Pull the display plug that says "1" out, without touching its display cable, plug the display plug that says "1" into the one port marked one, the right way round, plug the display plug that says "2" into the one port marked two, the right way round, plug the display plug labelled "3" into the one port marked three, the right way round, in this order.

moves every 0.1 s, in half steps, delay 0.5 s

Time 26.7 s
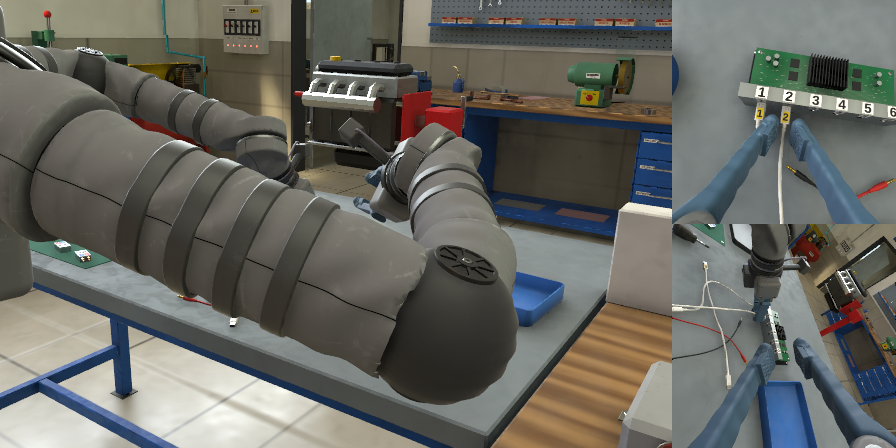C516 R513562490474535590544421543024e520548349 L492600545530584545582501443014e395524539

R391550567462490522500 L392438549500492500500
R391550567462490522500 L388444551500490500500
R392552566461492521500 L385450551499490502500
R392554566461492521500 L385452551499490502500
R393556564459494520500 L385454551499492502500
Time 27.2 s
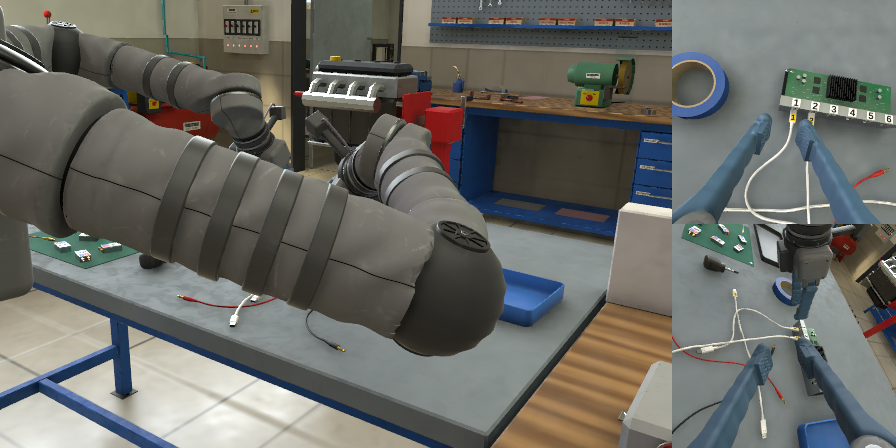C516 R492571504460549577551442563030e523549371 L477583551528584546585501447030e380513545

R395560565460494518500 L383458552500490500500e384480498
R401562560460494516500 L388462548502490501500
R415562550465494512500 L400468544502492501500
R435554540471496509500 L417474537499494502500
R457546526 L439480528499496502500
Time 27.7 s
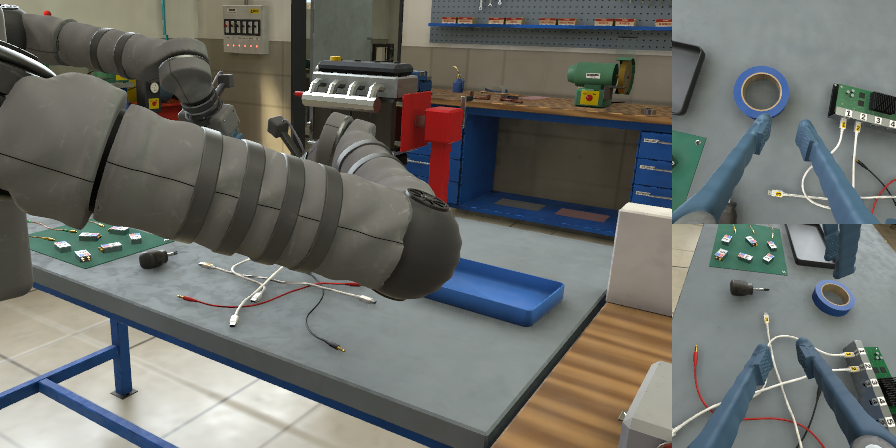C516 R468583519446561557554473580030e518550399 L452571562525584548588501452030e354508549

R474532516492500501500 L461488517499496502500
R488518506 L480494508
hold
hold
R500500500
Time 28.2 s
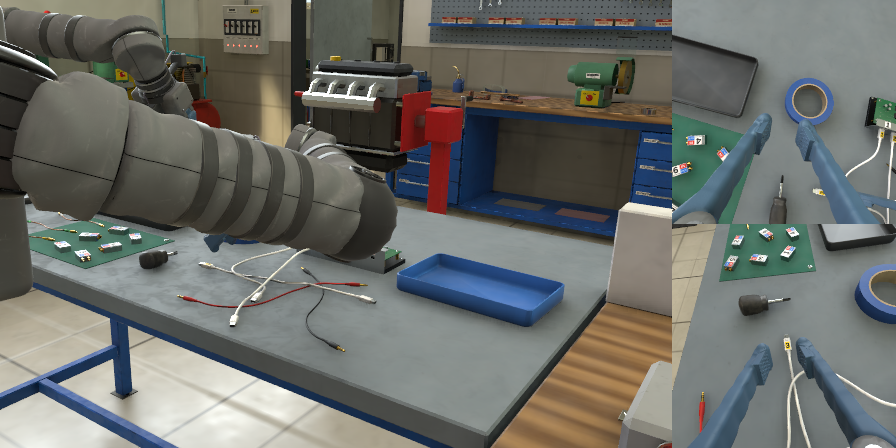C516 R450596529437568539552499586030e506550422 L431565571523584549590501457030e333506546

L502500501
R497508505500500500491
R491524513
R486536517500498500500
R487538515
R487530511
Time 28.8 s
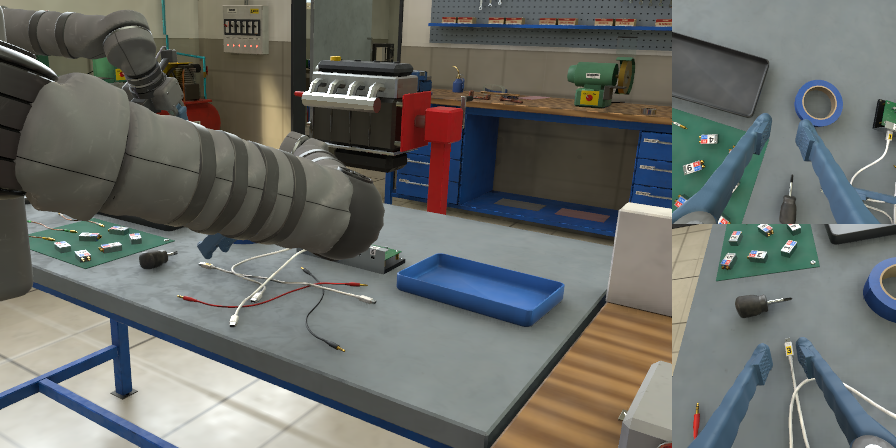C516 R449598530438568538552500586030e504551423 L428564572521584549591501458030e331506546

R493522507
R495514504
hold
hold
hold
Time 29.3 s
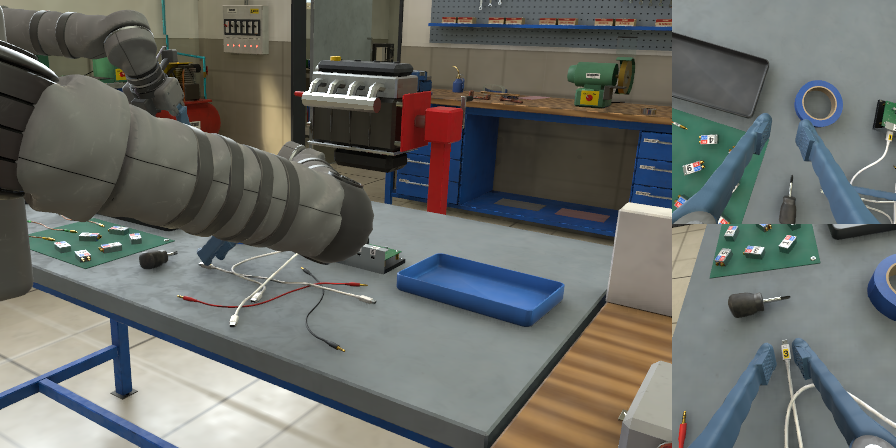C516 R447603533437568537551500586021e500554426 L428564572521584549591501458030e331506546

R500502500500500500490
R500502500500500500490
R500502500500500500490
hold
R499500502500500500489
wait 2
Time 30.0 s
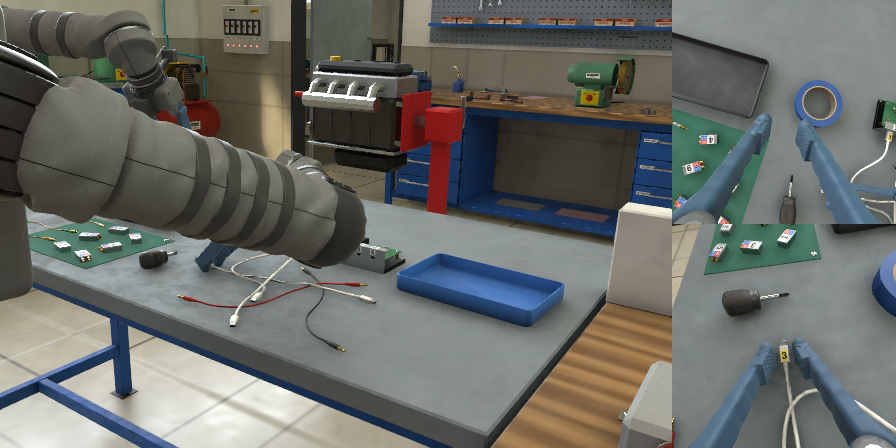C516 R446606533437568537551500586021e500555427 L428564572521584549591501458030e331506546

R500500500
hold
hold
R505478496500502500500
R512452494497506498500
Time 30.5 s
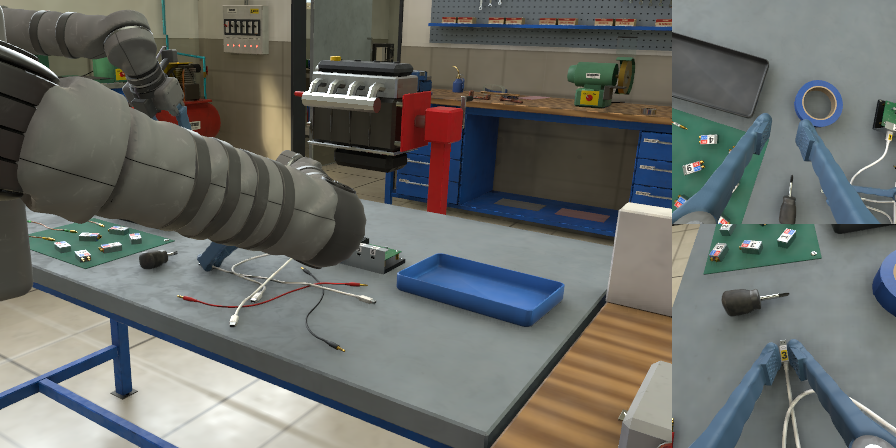C516 R446606534437568537551500586009e499555427 L428564572521584549591501458030e331506546

R526418491492524494500
R537398489485542490500
R548382487484558488500
R558374487484566488500
R570372488485572490500
R582378492487574491500
R599392494493576493500e521410481
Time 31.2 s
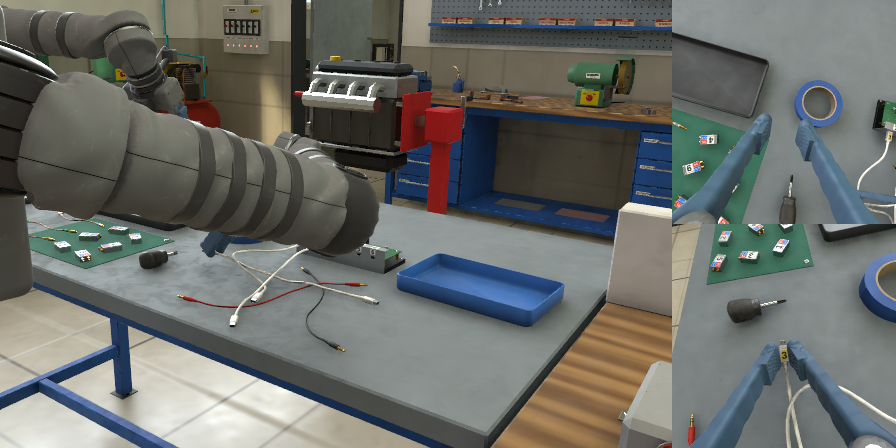C516 R450594532445572542562501579009e506547424 L428564572522584549591501458030e331506546

R615414500497576493500e516430482
R628462510503578492500
R630512521506578492500
R614566529510576493500
R593600534516576494500
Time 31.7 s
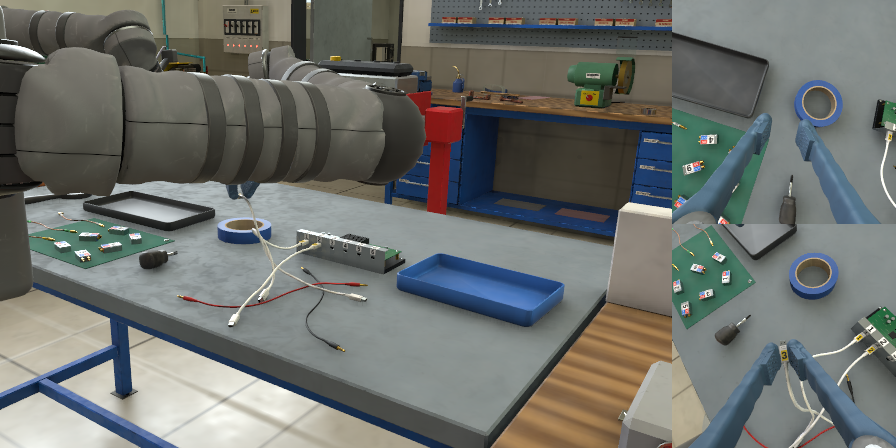C516 R466567530477580556593501536009e514525418 L428564572522584549591501458030e331506546

R566626535521574495500e472560539
R547634534523570495500e460544553
R530626531522554493500e459526554
R517610524515534496500e461512551
R510582517507516497500e471502538
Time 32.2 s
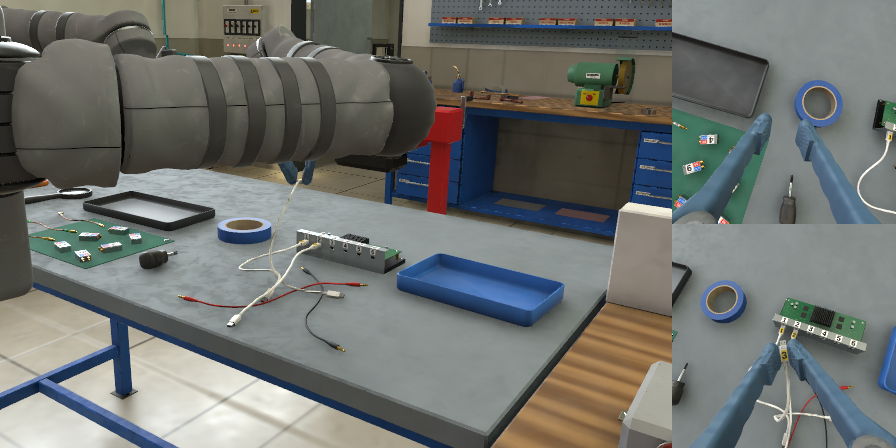C516 R492570534516577561598497479009e515524418 L428564572521584549591501458030e331506546

R505558511e479494527
R501532506e488494516
R499514502500500500500
R500504500
hold
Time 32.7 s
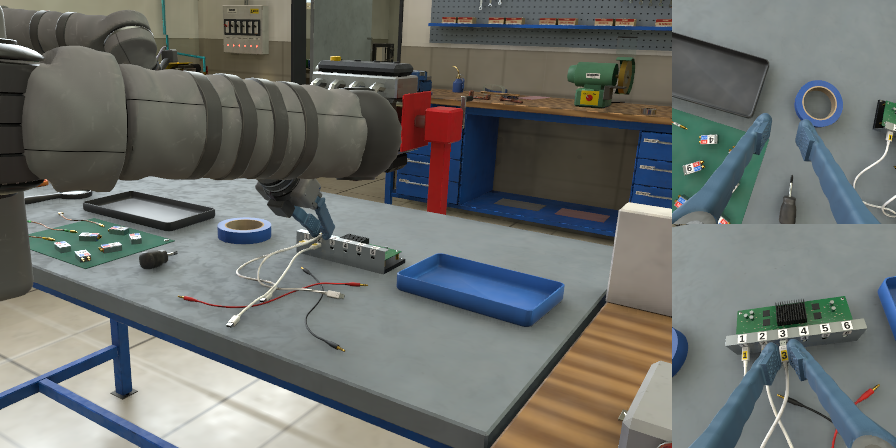C516 R499595541541568561583500444009e507530428 L428564572521584549591501458030e331506546

hold
hold
hold
hold
hold
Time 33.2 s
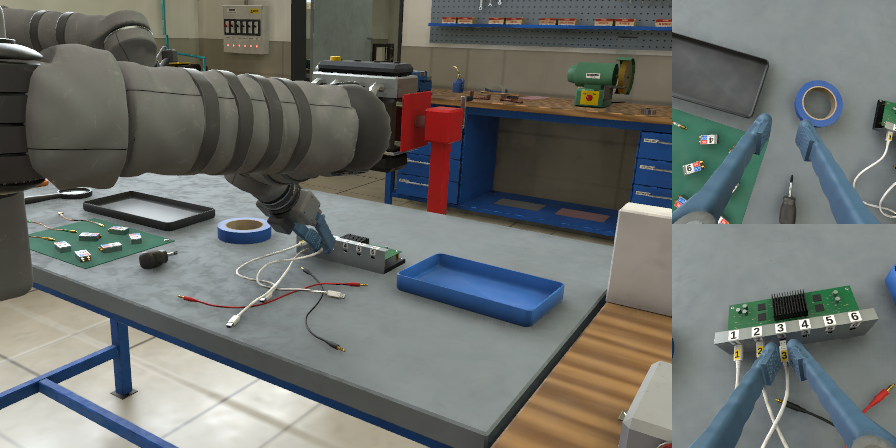C516 R499599541541568561583500444009e506529430 L428564572521584549591501458030e331506546

hold
hold
hold
hold
R500502503500504503500e494492508
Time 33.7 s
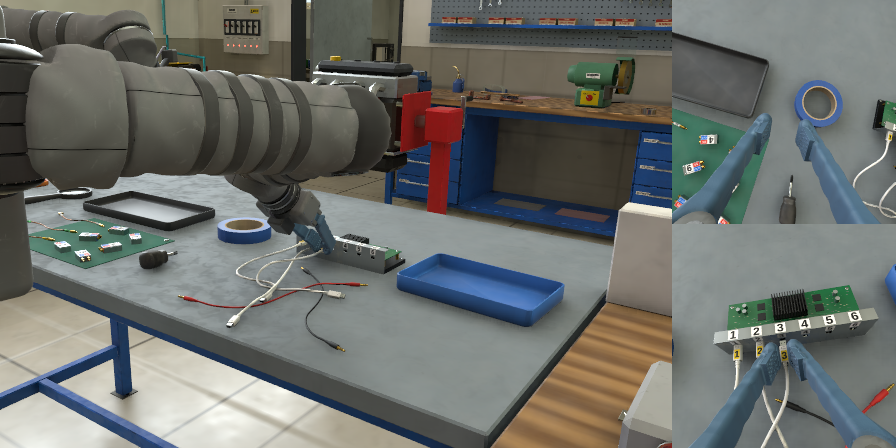C516 R499599541541568561583500444009e506529430 L428564572521584549591501458030e331506546

R501504506499506504500e492488511
R503502507e491484513
R504500505e493484510
R505500506500498500500e495484507
R509500509501498498500e495484507
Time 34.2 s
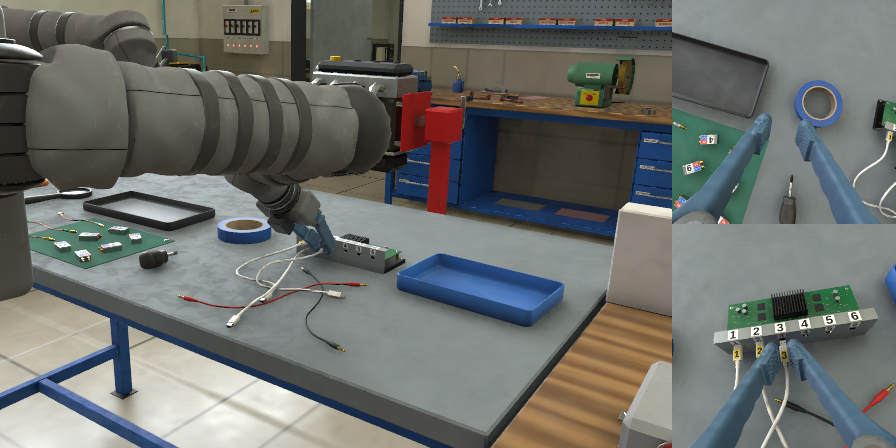C516 R499600541542568560582500443009e505529430 L428564572521584549591501458030e331506546

R510500510e494486508
R512498511e493488510
R514498515
R516498516
hold
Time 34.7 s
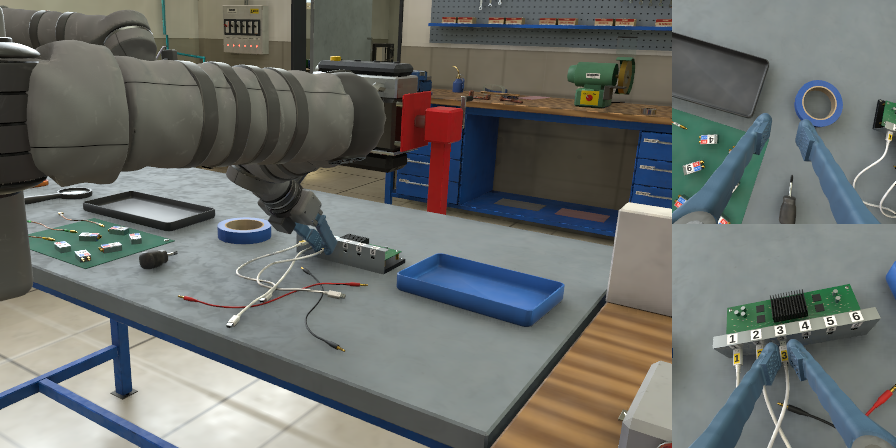C516 R500600543541569560581501442009e504525432 L428564572521584549591501458030e331506546

R512500511
R507500505
R503500502
R498500499
R497500498
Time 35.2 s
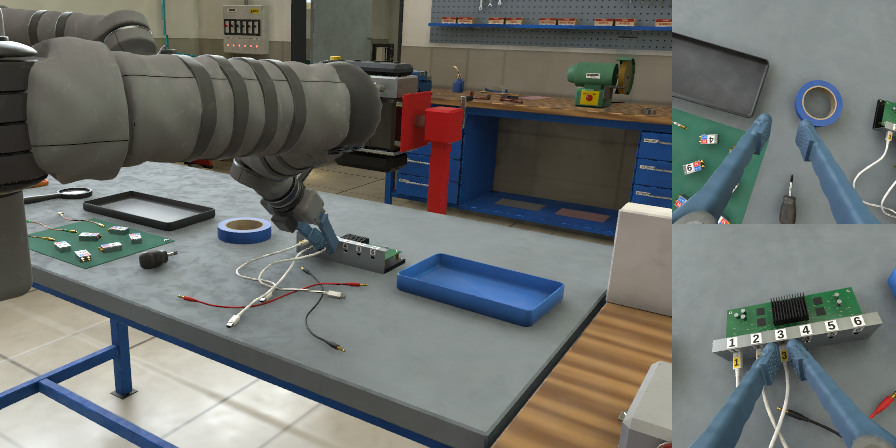C516 R501600544541569559582501442009e503524433 L428564572521584549591501458030e331506546

hold
hold
R500500500
hold
hold
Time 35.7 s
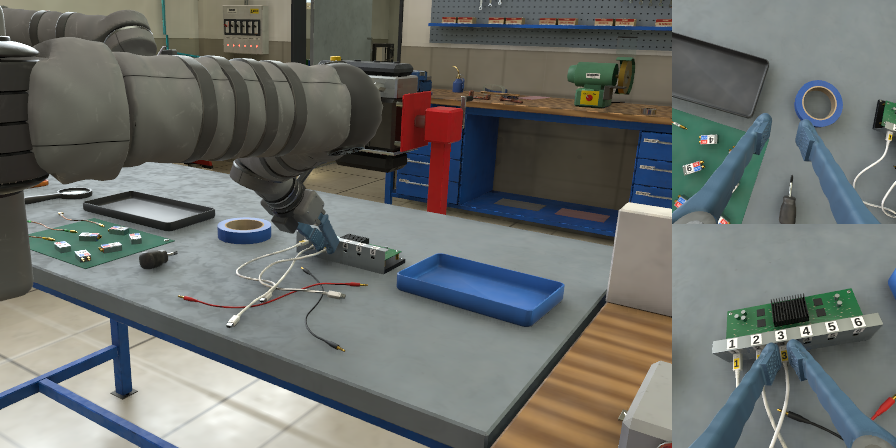C516 R501600544542568560582501442009e503524433 L428564572521584549591501458030e331506546

hold
R500500500500500500510
R500500500500500500505
hold
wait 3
R500498500
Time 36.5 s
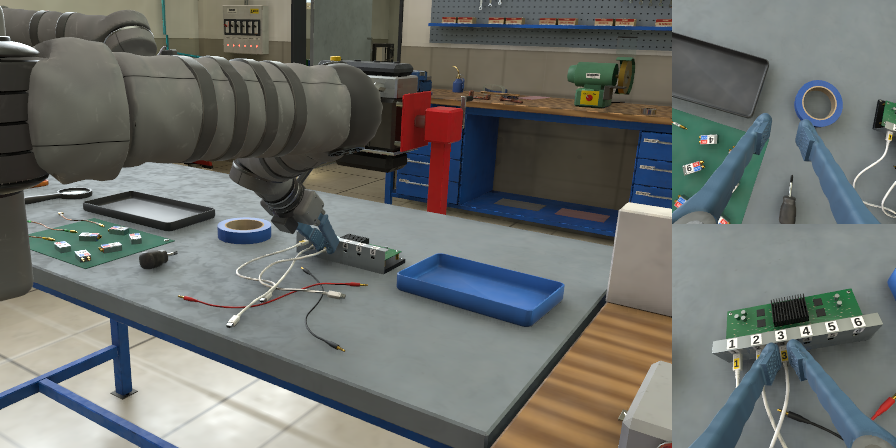C516 R501600544542568560582501442009e503524433 L428564572521584549591501458030e331506546

R495488494
R490472486500500500536
R483454476
R479444468
R468438455
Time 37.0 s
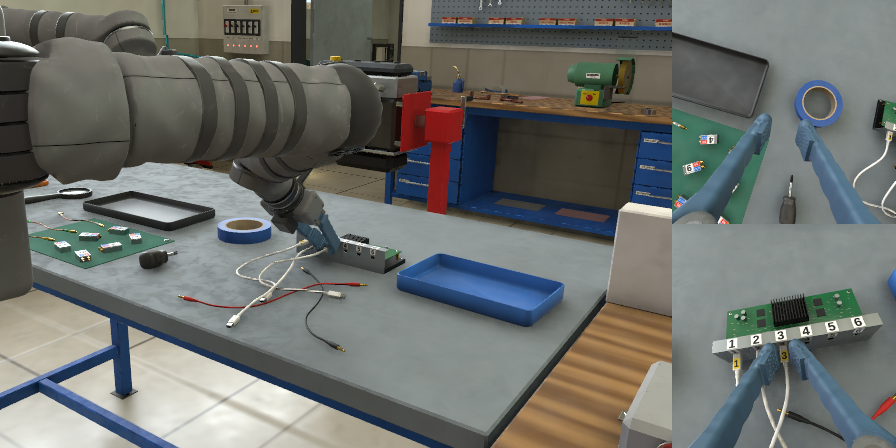C516 R501600544542568560582501442014e503524433 L428564572521584549591501458030e331506546

R460434442
R458440438
R460448442e509442480
R469464454
R477474467
